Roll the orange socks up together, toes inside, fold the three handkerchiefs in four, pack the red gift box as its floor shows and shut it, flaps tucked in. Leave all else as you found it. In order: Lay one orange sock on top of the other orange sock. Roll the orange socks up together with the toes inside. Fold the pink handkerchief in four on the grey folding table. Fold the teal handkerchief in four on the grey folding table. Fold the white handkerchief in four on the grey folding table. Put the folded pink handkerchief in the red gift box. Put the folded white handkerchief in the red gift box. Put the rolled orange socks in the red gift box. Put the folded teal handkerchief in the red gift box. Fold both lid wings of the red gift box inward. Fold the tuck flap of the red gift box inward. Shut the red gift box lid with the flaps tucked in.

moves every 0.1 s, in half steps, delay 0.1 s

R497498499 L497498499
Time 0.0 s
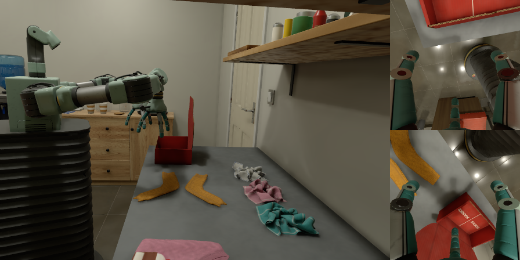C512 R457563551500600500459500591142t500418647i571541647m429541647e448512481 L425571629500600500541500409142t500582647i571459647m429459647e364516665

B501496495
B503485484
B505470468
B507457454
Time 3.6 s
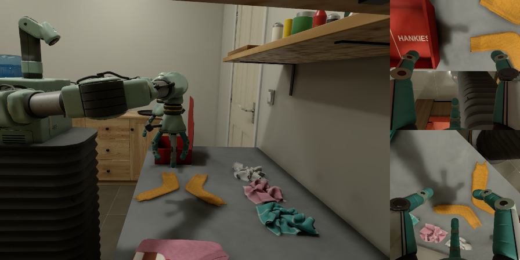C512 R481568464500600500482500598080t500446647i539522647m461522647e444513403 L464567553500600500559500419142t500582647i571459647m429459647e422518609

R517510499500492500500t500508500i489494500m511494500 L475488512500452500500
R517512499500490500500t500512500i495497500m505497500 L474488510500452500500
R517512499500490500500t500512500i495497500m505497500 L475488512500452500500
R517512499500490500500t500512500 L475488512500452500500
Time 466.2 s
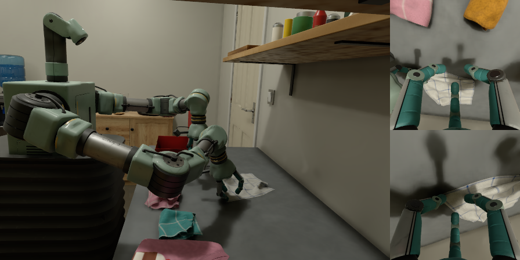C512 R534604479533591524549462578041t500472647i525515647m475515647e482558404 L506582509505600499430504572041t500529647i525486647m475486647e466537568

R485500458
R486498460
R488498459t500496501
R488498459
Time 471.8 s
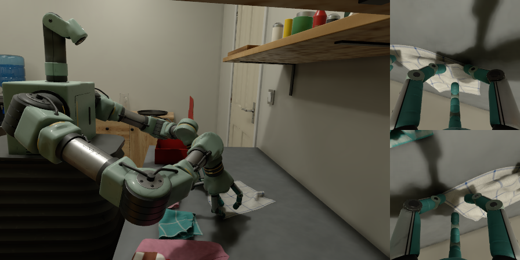C512 R528604451533591524549462578042t500471646i525515647m475515647e473560376 L520603496545588484443543570041t500528646i525486647m475486647e460564566

hold
Lt500503501
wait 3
Rt500497500 L494498501500502500500
R496500502 L491500500502504499500t500503501
R495500503499500498500 L485500501503504501500
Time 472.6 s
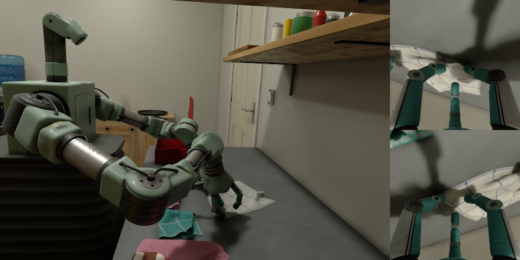C512 R528603451533591524549462578042t500471647i525515647m475515647e473559376 L520603496545588484443543570041t500528646i525486647m475486647e460564566

R490498502 L479500499504504503500
R486498502 L475502499502504504500
R483498501 L471502498503506505500
R483498501 L469502499503506505500
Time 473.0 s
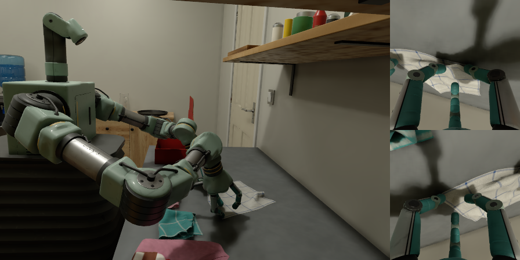C512 R527603451533591524549462578042t500470647i525515647m475515647e473560376 L517603496544588484444541572041t500528646i525486647m475486647e459563567

R480498500498500501500 L468502497503506505500t500504501
R479498499 L468502497503506505500
R478498499 L470502497503504505500
R478498499 L470500497503504505500t500505502
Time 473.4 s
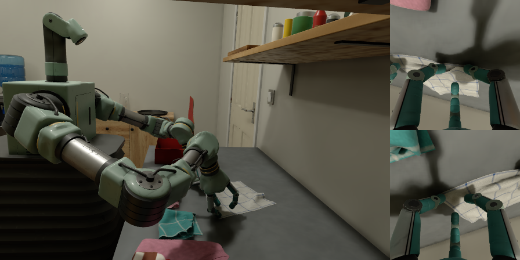C512 R524603451533591523549462579043t500470647i525515647m475515647e473560376 L513604495542589484445539574041t500528646i525486647m475486647e459563568

R478500499501500502500t500499500 L471500496503504505500
R479500499 L476500496503504505500t500506502
R484498499 L480500496
R488498499 L486502498
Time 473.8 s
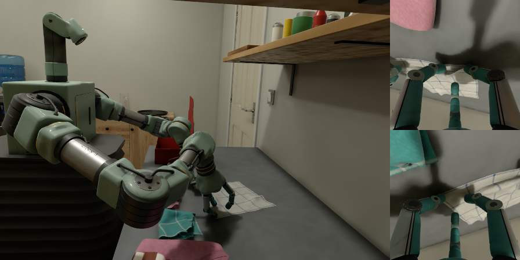C512 R521604451532592523549463579042t500471646i525515647m475515647e472560374 L509604495539591484446537576041t500528647i525486647m475486647e459562568

hold
R496498500t500499501
hold
Lt500506501
hold
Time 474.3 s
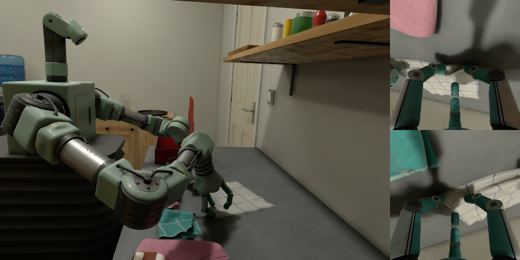C512 R520604450532592523550463578042t500471647i525515647m475515647e471560374 L508604495538591484446536576041t500529646i525486647m475486647e459562568

L496500500
L495496498
L494490496500502500500
L494484492500504500500
L494480487502508499500
L497482479502514499500t500499500
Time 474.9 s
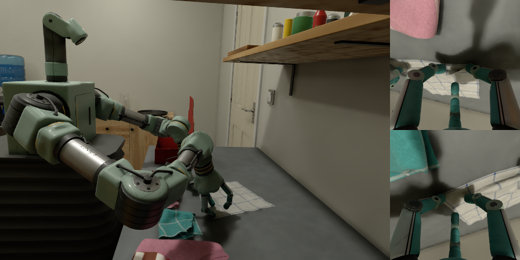C512 R520604450532592523550463578042t500471647i525515647m475515647e471560374 L507603494538591484446535577043t500532647i525486647m475486647e460562568

L500488471502520499500t500496499
L502494466501526497500t500496499
L505498464501528497500t500497499
L508500465501526497500
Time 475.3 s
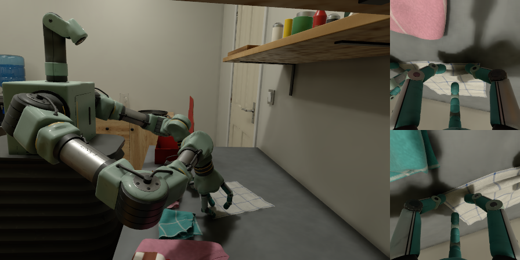C512 R520604451532592523550463579042t500471647i525515647m475515647e472560374 L507601490537591482454535582043t500531647i525486647m475486647e461560566

L510504469499520498500t500499500
Rt500498500 L510504475499516498500
L509504482
L506502490500506500500
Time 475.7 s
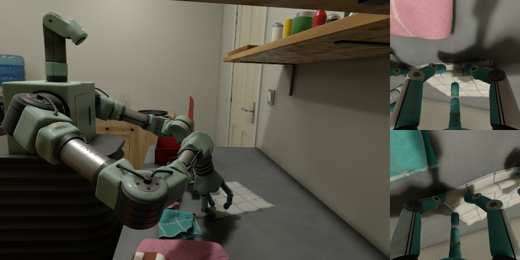C512 R520604450532592523550463579042t500471647i525515647m475515647e472560374 L509602485535591478465535587042t500529647i525486647m475486647e463561563

hold
hold
hold
R498498501
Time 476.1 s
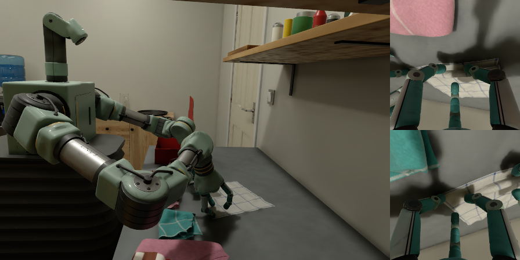C512 R520604451532592523550463578042t500471647i525515647m475515647e472560374 L510603484534591477467535588042t500529647i525486647m475486647e463561562

hold
Rt500499501
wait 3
Rt500499500
hold
hold
R498498501500500500500 L498498501
L498500501
L498504501
L499506503
L498506501
L500506500499500498500
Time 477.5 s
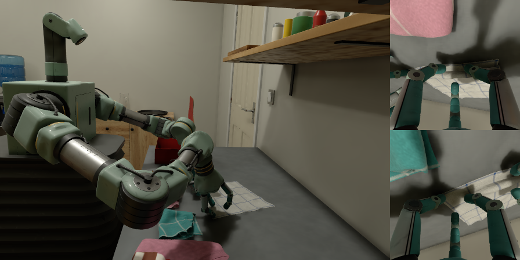C512 R520604451532592523550463579042t500471647i525515647m475515647e472560374 L510604484534591477467535588042t500529647i525486647m475486647e463562562

L500504500
L500506500
L498498501
hold
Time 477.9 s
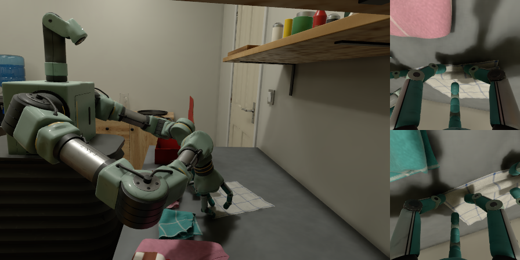C512 R520604451532592523550463579042t500471647i525515647m475515647e472560374 L510604484535591477467535588041t500528646i525486647m475486647e463562562

hold
Lt500502501
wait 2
L495498498
R497498499 L490498498500502500500
R496498500 L485500496
R493498499498500501500 L480500496
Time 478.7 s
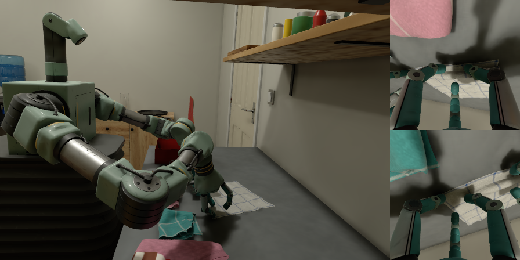C512 R520604451532592523550463579042t500471647i525515647m475515647e472560374 L510604484535591476467536588041t500529647i525486647m475486647e463562562

R491498500t500500501 L476500496
R489498501 L471500496500502500500t500502501
R489498501t500499500 L469500495
R489498501t500499500 L469500495
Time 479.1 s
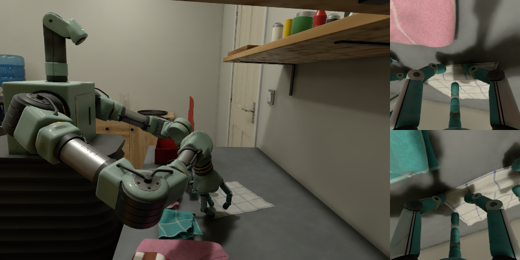C512 R519604450531592523550464579042t500472647i525515647m475515647e472560374 L507604484535591476468535588041t500528647i525486647m475486647e462562563

R489498501 L468500493501502502500
R489498501498500501500t500499500 L470500492t500503500
R489498501 L471500494
R489498501499500503500 L472500493499500503500
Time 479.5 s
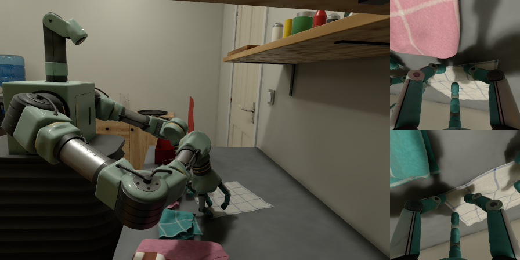C512 R518604451531592523550464579042t500471647i525515647m475515647e471560374 L503604483535591476469535588041t500528647i525486647m475486647e462563563

R489498501 L478498495t500503501
Rt500499500 L482498495499500503500
hold
hold
